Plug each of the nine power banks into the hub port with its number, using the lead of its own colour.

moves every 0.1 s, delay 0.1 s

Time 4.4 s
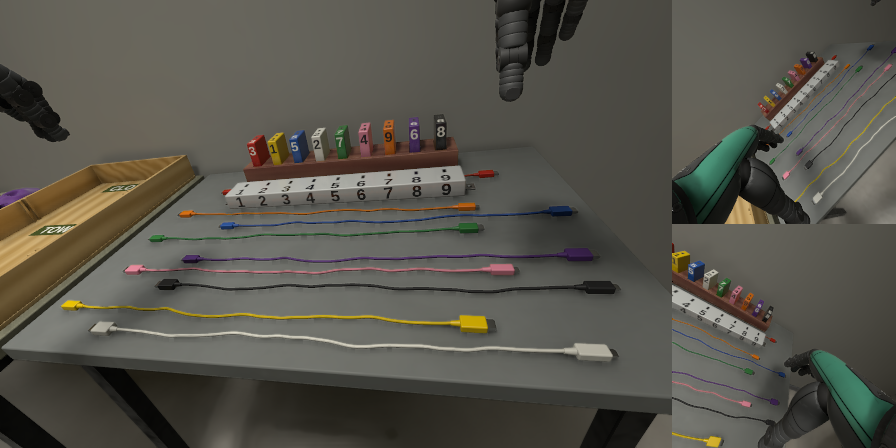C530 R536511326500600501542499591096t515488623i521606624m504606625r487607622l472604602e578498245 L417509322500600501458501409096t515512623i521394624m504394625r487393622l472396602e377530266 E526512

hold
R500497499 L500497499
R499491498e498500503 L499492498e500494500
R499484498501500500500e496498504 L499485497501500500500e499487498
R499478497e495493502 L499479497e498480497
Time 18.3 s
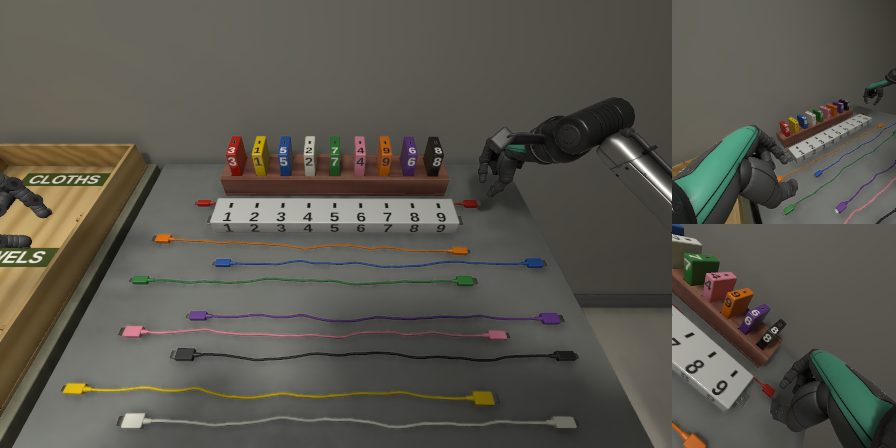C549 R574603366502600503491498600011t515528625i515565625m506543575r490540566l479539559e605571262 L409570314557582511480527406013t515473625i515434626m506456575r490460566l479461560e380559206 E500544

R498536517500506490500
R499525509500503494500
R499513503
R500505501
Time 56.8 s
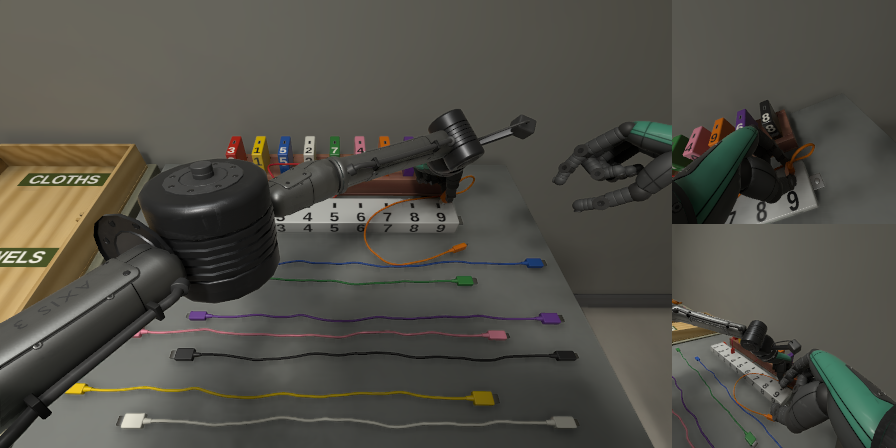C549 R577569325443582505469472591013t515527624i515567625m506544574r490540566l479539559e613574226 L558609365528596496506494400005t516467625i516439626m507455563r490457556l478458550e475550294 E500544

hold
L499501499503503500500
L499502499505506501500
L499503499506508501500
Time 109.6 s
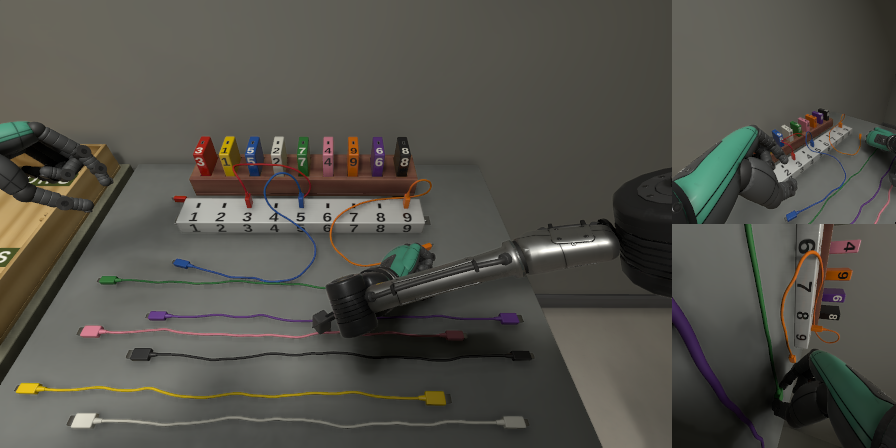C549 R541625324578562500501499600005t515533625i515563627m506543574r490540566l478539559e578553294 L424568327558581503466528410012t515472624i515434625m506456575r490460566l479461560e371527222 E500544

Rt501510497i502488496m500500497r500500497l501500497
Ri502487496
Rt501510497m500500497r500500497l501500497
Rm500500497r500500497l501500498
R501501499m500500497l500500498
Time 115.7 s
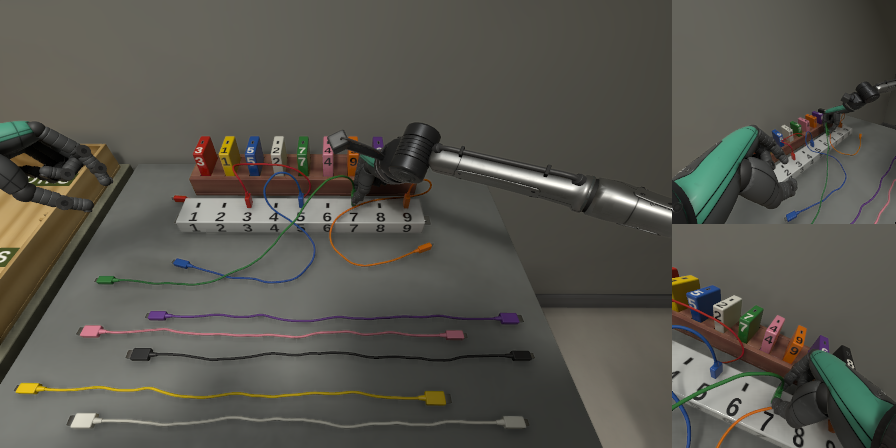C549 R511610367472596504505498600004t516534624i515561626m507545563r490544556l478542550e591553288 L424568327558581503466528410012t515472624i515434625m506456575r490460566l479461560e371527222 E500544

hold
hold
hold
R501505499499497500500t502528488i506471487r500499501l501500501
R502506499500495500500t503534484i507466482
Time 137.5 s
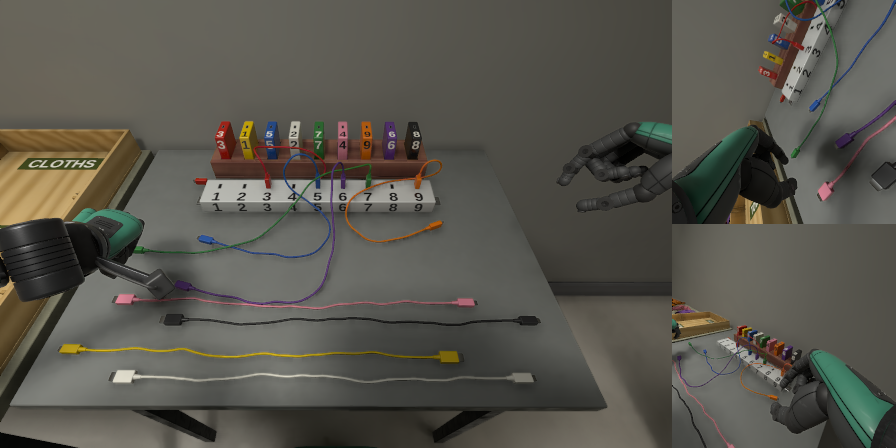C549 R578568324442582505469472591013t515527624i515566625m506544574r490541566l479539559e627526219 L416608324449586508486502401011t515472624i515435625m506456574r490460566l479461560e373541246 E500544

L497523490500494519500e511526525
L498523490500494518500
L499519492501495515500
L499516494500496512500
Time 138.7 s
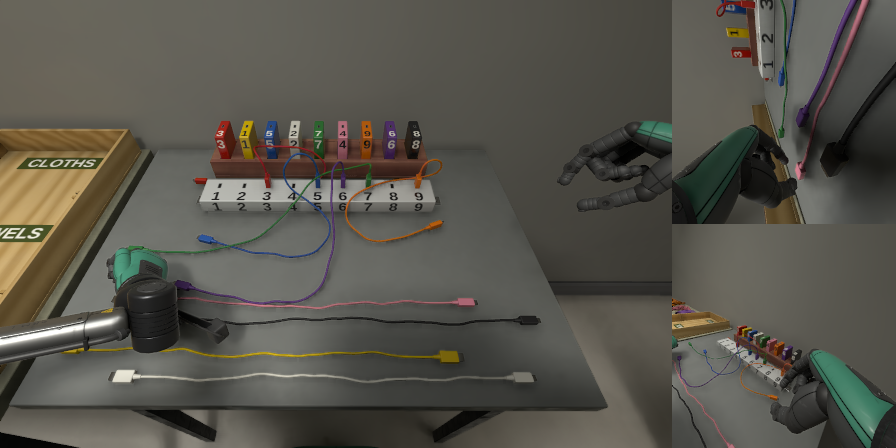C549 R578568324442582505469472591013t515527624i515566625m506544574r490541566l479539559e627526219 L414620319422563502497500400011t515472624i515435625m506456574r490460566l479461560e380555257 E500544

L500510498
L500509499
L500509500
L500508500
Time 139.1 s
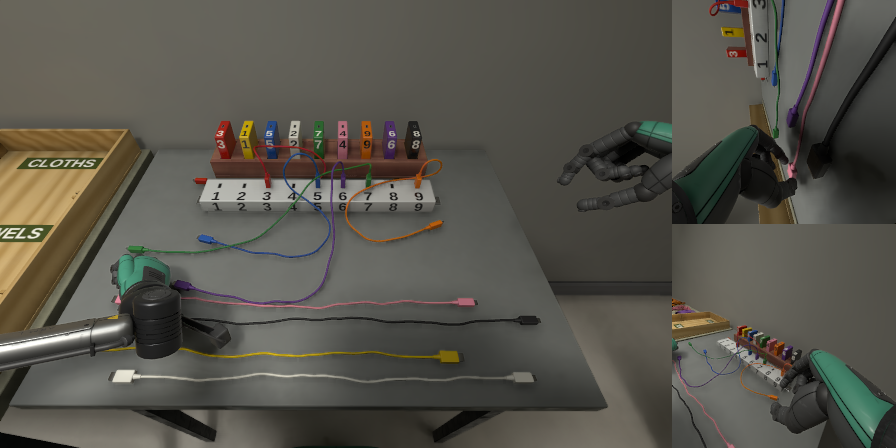C549 R578568324442582505469472591013t515527624i515566625m506544574r490541566l479539559e627526219 L414624319422563502497500400011t515472624i515435625m506456574r490460566l479461560e380556257 E500544

hold
Li500499500
hold
Lt502501500
Lt502498500i500502500
Lt501496500i500504500
hold
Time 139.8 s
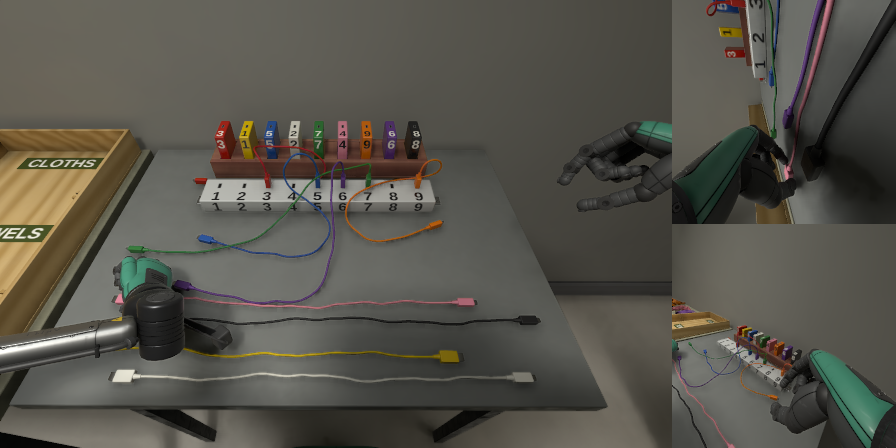C549 R578568324442581505469472591013t515527624i515566625m506544574r490541566l479539559e627526219 L414625319422563502497501400011t514471624i515435625m506457574r490460566l479461560e381557258 E500544

Lt502495500i501505500
Lt501496500i501506500
Lt501495500i501507500
Lt501499500i501504499
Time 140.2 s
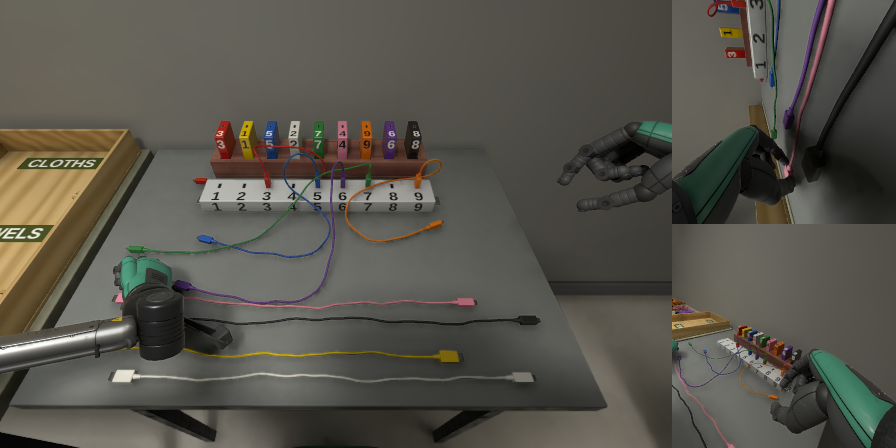C549 R578568324442581505469472591013t515527624i515566625m506544574r490541566l479539559e627526219 L414625319422563503497501400006t514468625i515437626m506457574r490460566l479461560e381557258 E500544

Lt501495498i501508497m500500499r500500499l500500499
Lt502490497i502512496m500500497r500500497l500500497
Lt502489497i502513496
Li502513496m500500497r500500497l501500497
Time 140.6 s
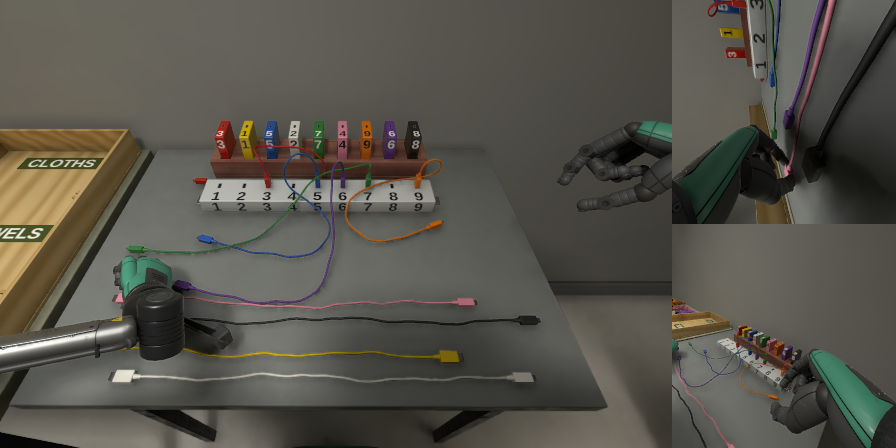C549 R578568324442581505469472591013t515527624i515566625m506544574r490541566l479539559e627526219 L414625319422563503497501400005t514467624i515437626m506456573r490460565l479461559e381557258 E500544

Lm500500497r500500497l501499498
Lm500500497l501499498
L499496499m500500497r500500497l500500498
L499490498
L499484500t501491498i502511497m500500497r500500497l500500498
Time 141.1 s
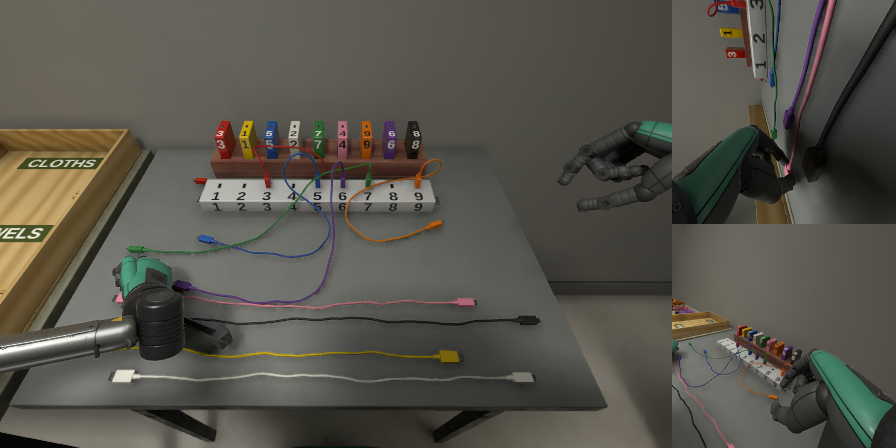C549 R578568324442582505469472591013t515527624i515566625m506544574r490541566l479539559e627526219 L414624319422563503497501400004t515466624i515438626m507456568r491460560l479460555e380556257 E500544

L500484500t500495498i501508498m500500497l500499498
L501489500i501506498r499499499
Lr499498500
Lm500500501l500500501
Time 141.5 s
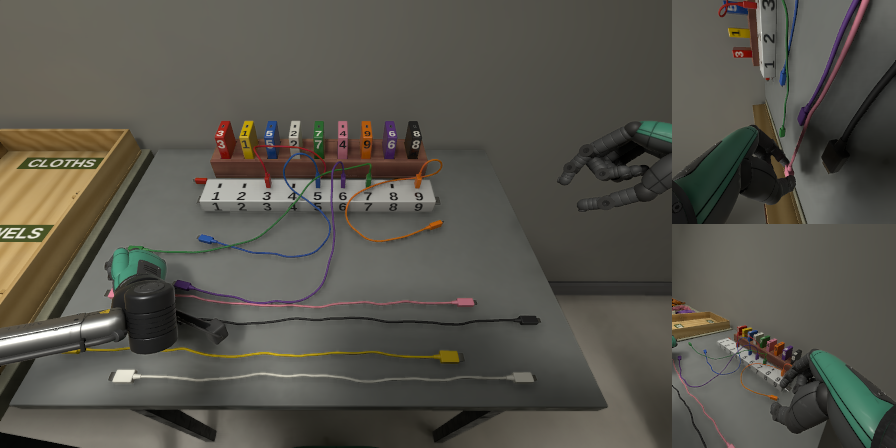C549 R578568324442582505469472591013t515527624i515566625m506544574r490541566l479539559e627526219 L414619319423563502497500400005t514468624i515439626m507456565r490460558l479459553e379555256 E500544

Lt501494499r500499501
L500498500t501492498i501507498
L500491500t501490498i501509498m500500499r500500499
L503483502500500499500t501490497i501510497m500499498r500499498l500500499
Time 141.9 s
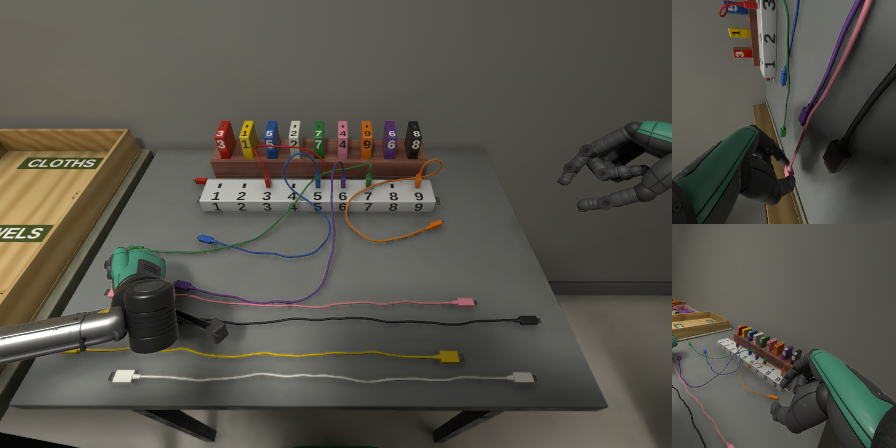C549 R578568324442582505469472591013t515527624i515566625m506544574r490541566l479539559e627526219 L414619319422563502497500400005t514467624i516439625m507456566r490458559l478459553e379554256 E500544

L513475509500500494500l500499498
L524472518500500488500m500499498r500499498
L533475525500500484500e506496517
L537481528500500482500e510499521
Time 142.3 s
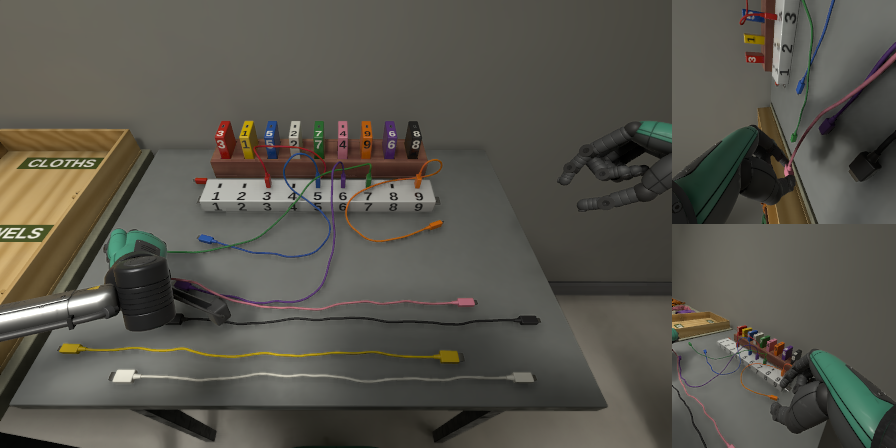C549 R578568324442582505469472591013t515527624i515566625m506544574r490541566l479539559e627526219 L419610322428569502497500400005t514467624i515439626m507455564r490457557l478458552e379552258 E500544

L539485530500499481500e511502522
L539487529500499480500
L538486529500500480500
L538486530501500480500t501489497i502511497m500500499l500500499
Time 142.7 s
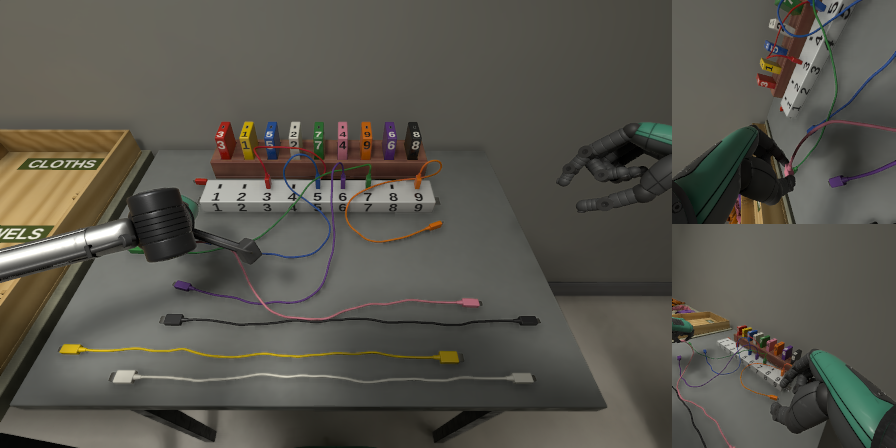C549 R578568324442582505469472591013t515527624i515566625m506544574r490541566l479539559e627526219 L436604334449586501498500400005t514467624i515439625m507455563r490457556l478458551e384553267 E500544

L538487530501500480500
L538487529500500480500t501487496i502513496
L538487529500500480500t502485495i502515495
L538488530501500480500t502483495i502517494
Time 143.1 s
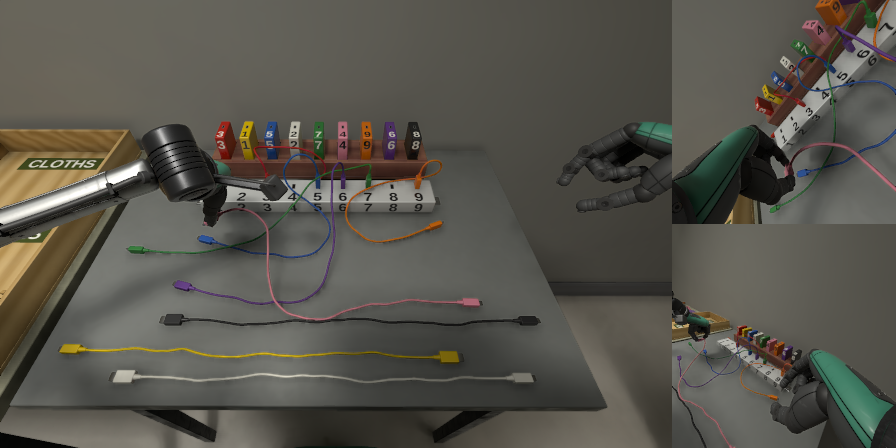C549 R578568324442582505469472591013t515527624i515566625m506544574r490541566l479539559e627526219 L453599345475597500498500400005t514467624i516439626m507455562r490457556l478458551e391556275 E500544

L537492532501500481500t502482494i503519493e519505517
L536498534501500481500t503480493i504520492e520506516
L532508536501499481500e521510514
L528517538501499482500e523513511
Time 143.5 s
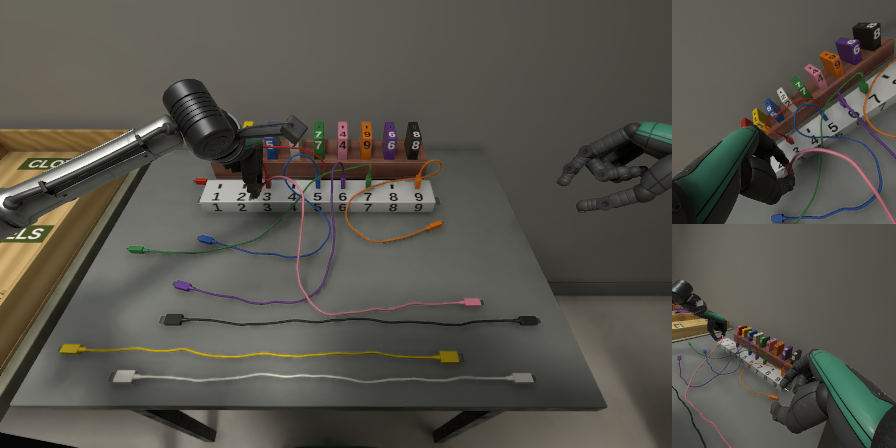C549 R578568324442582505469472591013t515527624i515566625m506544574r490541566l479539559e627526219 L472595360505600500498500400004t514466624i516439626m507455562r490457556l478458551e402559283 E500544

L523522539501500485500
L518522538501500488500
L510519530501500492500
L503512521501500496500
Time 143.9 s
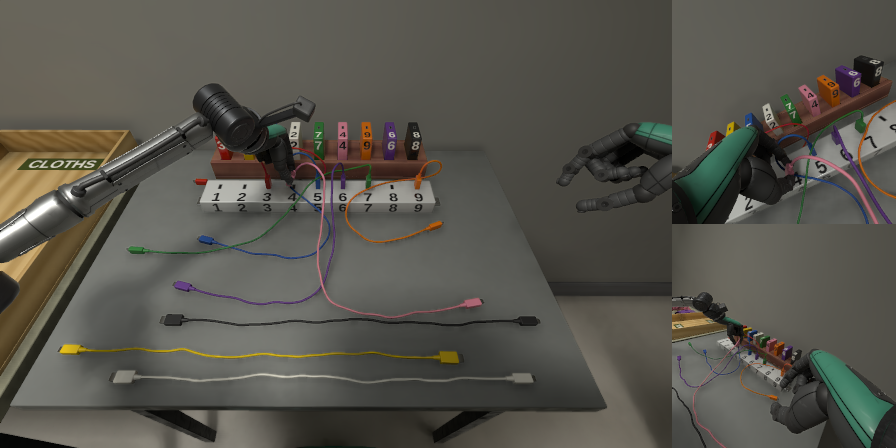C549 R578568324442582505469472591013t515527624i515566625m506544574r490541566l479539559e627526219 L482603374524597499498499400004t514466624i518439626m507455562r490457556l478458551e410563287 E500544

L499506511
L499502504t503483494i501518493
Lt502489497i500512496r500499499
Lt502491498i500510497
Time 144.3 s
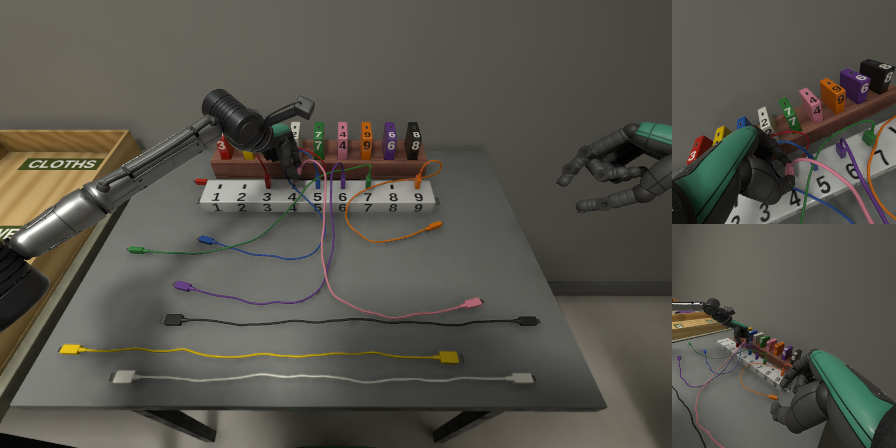C549 R578568324442582505469472591013t515527624i515566625m506544574r490541566l479539559e627526219 L483606380527596499498500400004t514466624i517439626m507455562r490457556l478458551e414564289 E500544

L500500500
hold
hold
hold
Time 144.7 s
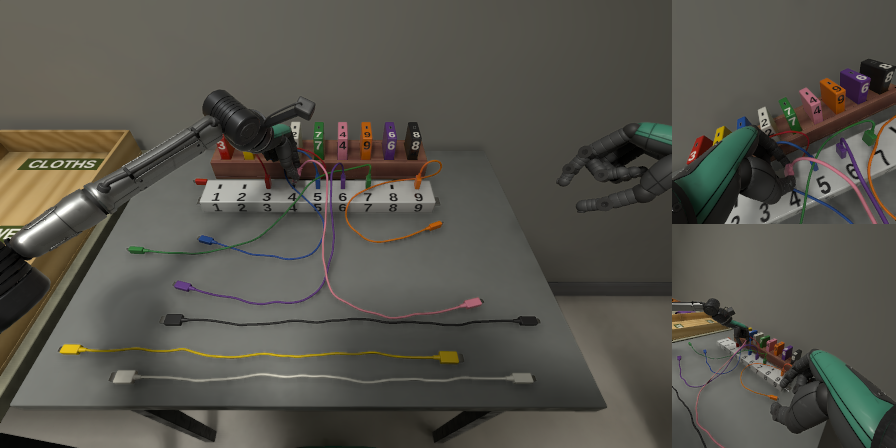C549 R578568324442582505469472591013t515527624i515566625m506544574r490541566l479539559e627526219 L483606380527596500498500400005t514467625i516439626m507455562r490456555l478458550e414564289 E500544

L499503502499498499500
L499507503499496499500
L500509504498495500500
L500508504498496500500
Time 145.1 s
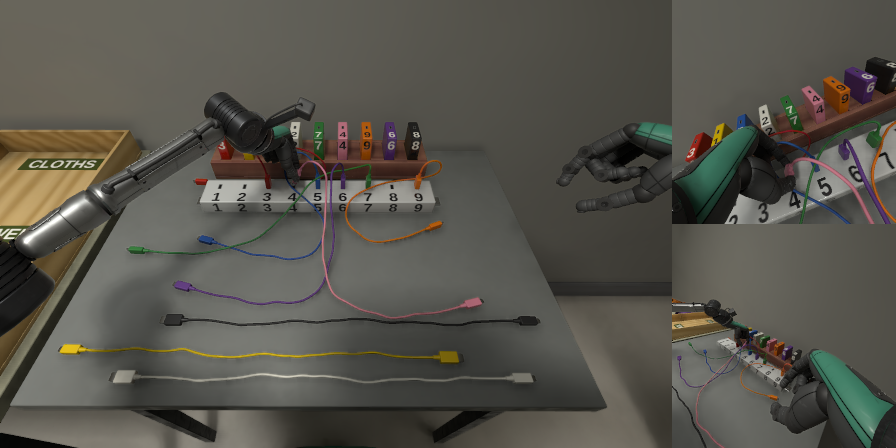C549 R578568324442582505469472591013t515527624i515566625m506544574r490541566l479539559e627526219 L483608381528596500502499400005t514467625i516439626m507455562r490456555l478458550e415564289 E500544

L500506503
L499505501500499500500
L499503499
L498502499
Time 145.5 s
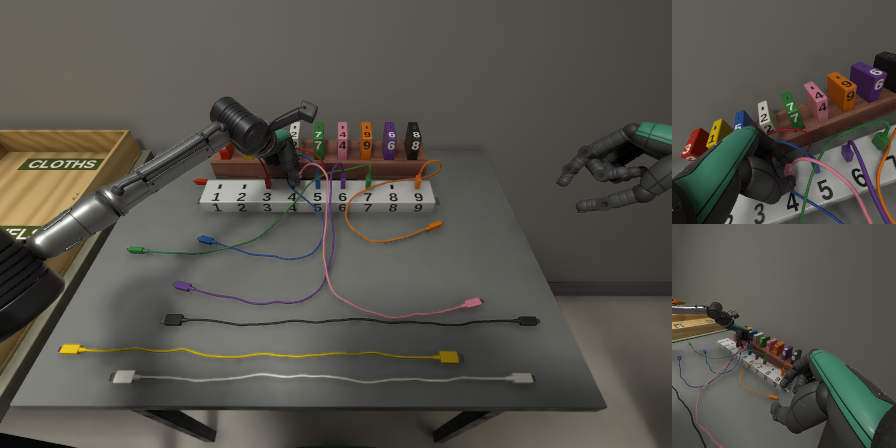C549 R578568324442582505469472591013t515527624i515566625m506544574r490541566l479539559e627526219 L483610382528596499505498400005t515467625i516439626m507455562r490456555l478458550e417565289 E500544

L496502500
L495501500499500500500t501489497i501511497
L494501500498500500500t501487496i501513496
L494501500498501500500t501485495i502515495
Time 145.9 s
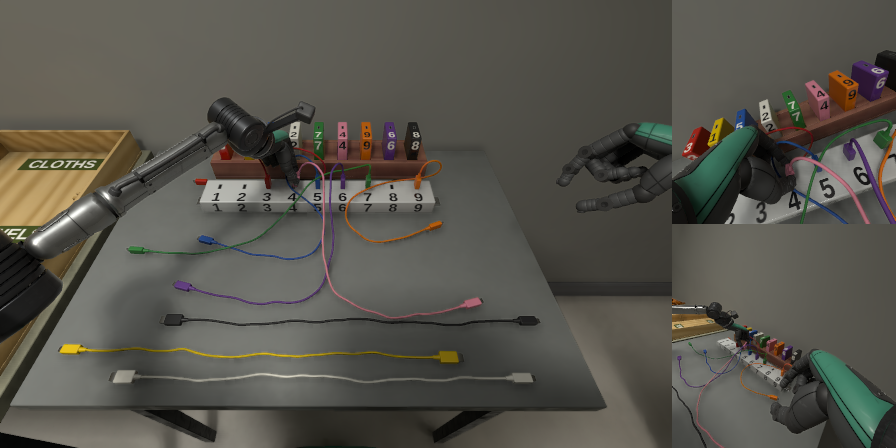C549 R578568324442581505469472591013t515527624i515566625m506544574r490541566l479539559e627526219 L482610382528596499505497400005t515467625i516439626m507455562r490456555l478458550e416565289 E500544

L494501500t502483494i503517494
L494501500499501500500t501481493i503519493
L496502500t502480493i503520492
L498503499
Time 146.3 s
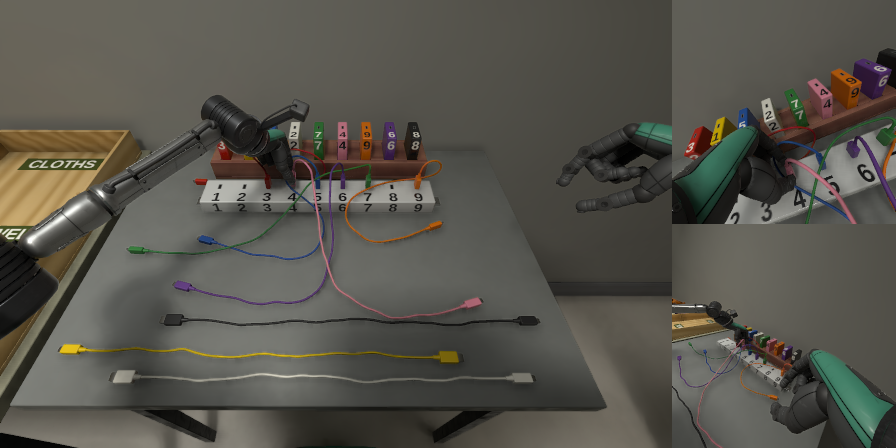C549 R578568324442581505469472591013t515527624i515566625m506544574r490541566l479539559e627526219 L480610382528596497503496400004t515467624i515440626m507455562r490456555l478458550e415565289 E500544

L500504499
hold
hold
L499503499
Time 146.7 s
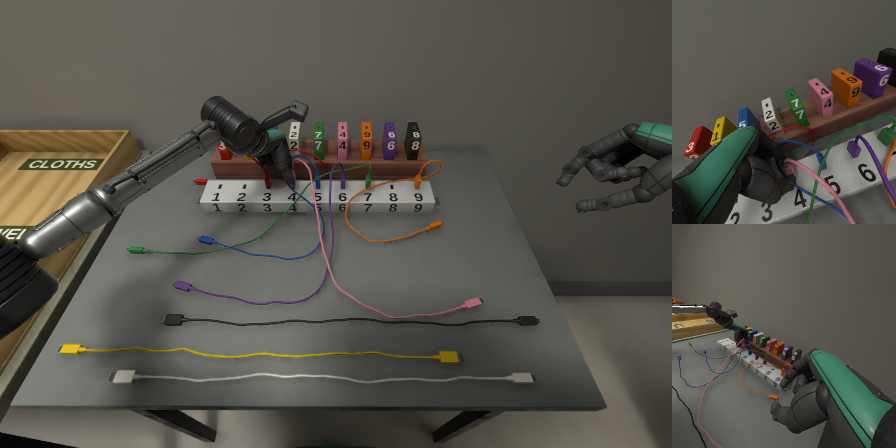C549 R578568324442582505469472591013t515527624i515566625m506544574r490541566l479539559e627526219 L480610382528596497503496400004t516467624i515440625m507455562r490456555l478458550e415565289 E500544

hold
hold
hold
hold
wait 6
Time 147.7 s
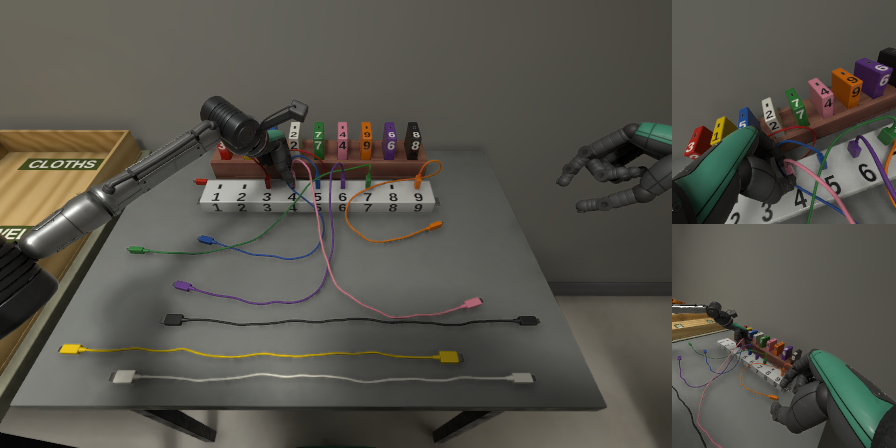C549 R578568324442582505469472591013t515527624i515566625m506544574r490541566l479539559e627526219 L480610382528596497503496400005t516467624i516440625m507455562r490456555l478458550e415565289 E500544

hold
L499505499499504500500t503471488i506528487m500500501r500501501l501500501
L499506498499507500500t504465483i507534482
L499509498500506500500t504464483
L499512498499504501500i507534482r499499499
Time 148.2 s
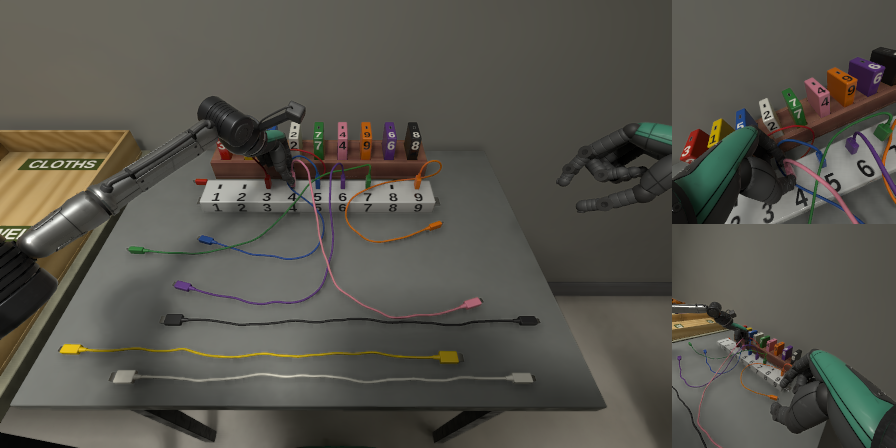C549 R578568324442582505469472591013t515527624i515566625m506544574r490541566l479539559e627526219 L480611382528596496497496400004t516466624i516440625m507455563r490457557l478458551e415565289 E500544

L499514498
L501513498499501500500
L501511498
hold
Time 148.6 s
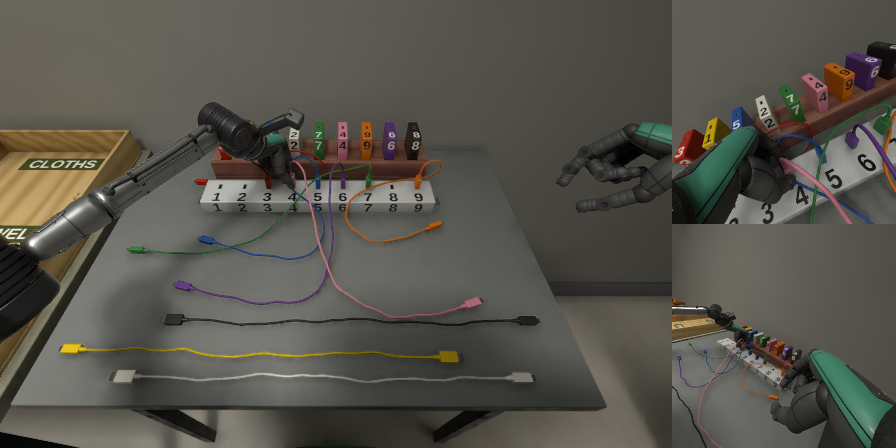C549 R578568324442582505469472591013t515527624i515566625m506544574r490541566l479539559e627526219 L479613382528596495495496400004t515466624i516440625m507455563r490457556l478458551e416566289 E500544

hold
hold
hold
hold
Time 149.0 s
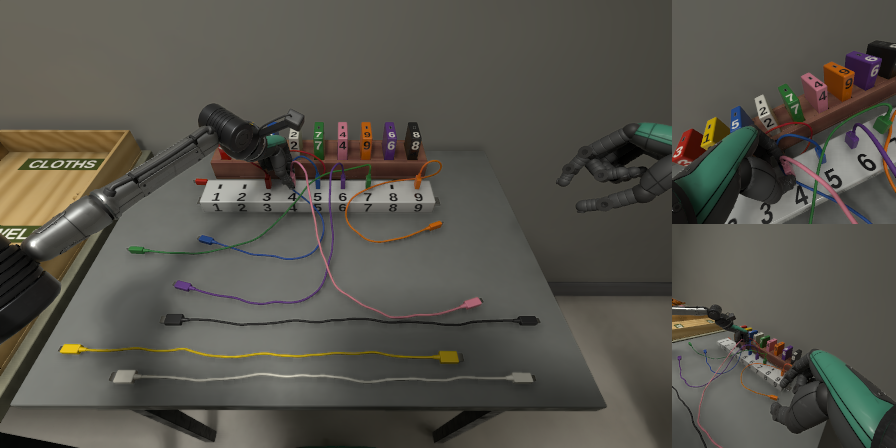C549 R578568324442582505469472591013t515527624i515566625m506544574r490541566l479539559e627526219 L479614382528596495495496400004t515466624i516440625m507455563r489457556l478458551e416566289 E500544

hold
hold
hold
hold
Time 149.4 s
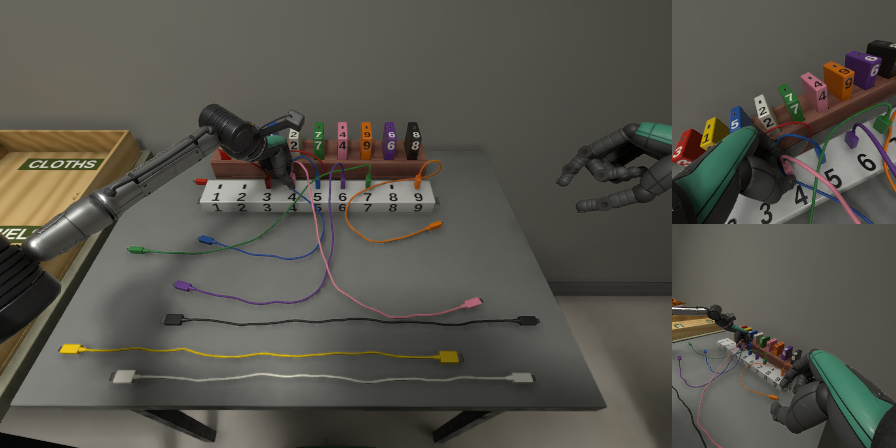C549 R578568324442582505469472591013t515527624i515566625m506544574r490541566l479539559e627526219 L480614382528596495495496400004t515466624i516440625m507455563r489457556l478458551e416566289 E500544

L500503498
L500500498
L500497498
L500495498
L500494498t504464482i507536481m500500499
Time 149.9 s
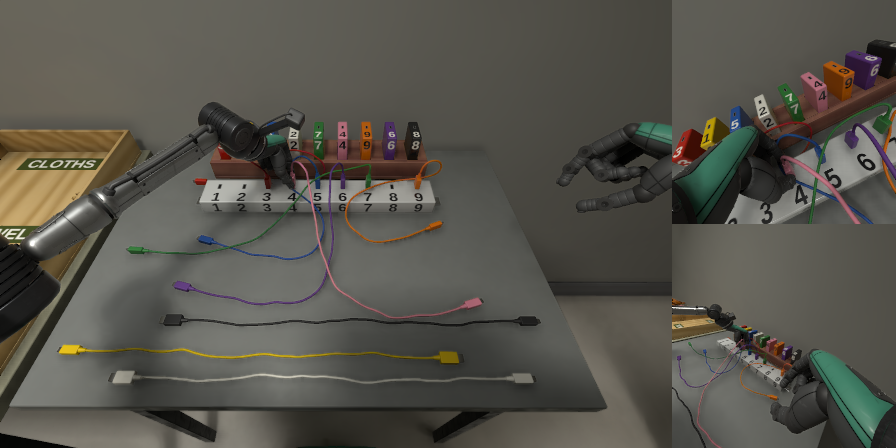C549 R578569324442582505469473591013t515527624i515566625m506544574r490541566l479539559e627526218 L479613381527596494495495400004t515466624i516440625m507455563r489457556l478458551e416565288 E500544

hold
hold
hold
L500499499
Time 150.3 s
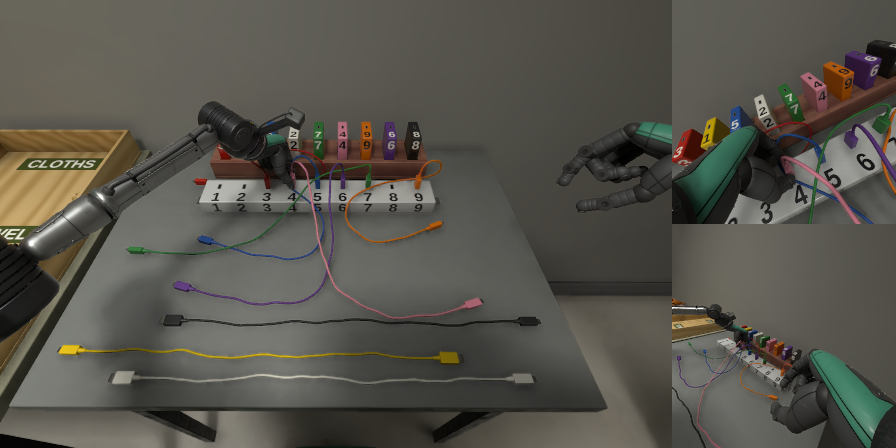C549 R578568324442582505469472591013t515527624i515566625m506544574r490541566l479539559e627526218 L479613381527596494495495400003t515465624i516439626m507455562r489457556l478458551e415565288 E500544

L500503499
L500503498
Lt504468485i506534483
Lt504465482i507537480
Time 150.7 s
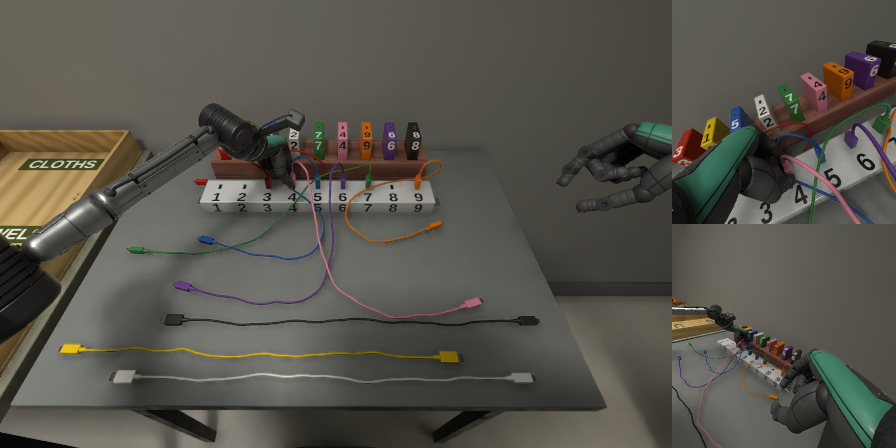C549 R578568324442582505469472591013t515527624i515566625m506544574r490541566l479539559e627526219 L480614382528596495495496400003t515465624i516439626m507455562r489457556l478458551e416566289 E500544

hold
Lt504465483i507536481
L500502499t503475489i505527488m500500502r500501502l500500501e498497501
L500501500t501496498i501506497m499501507r500502506l501502505
L499500500t500511500i500491500m499501510
